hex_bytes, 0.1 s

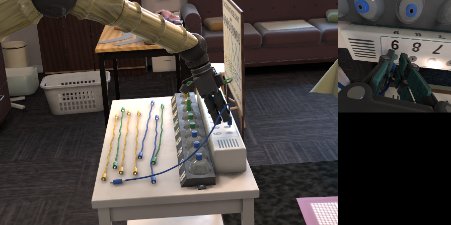R 125 587 1603, 34 94 -7, 19 0 98, 13. Base. Camera 1515, -2 33 94, 100 6 0

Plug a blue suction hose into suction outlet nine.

81780283B800800800FFF800800800
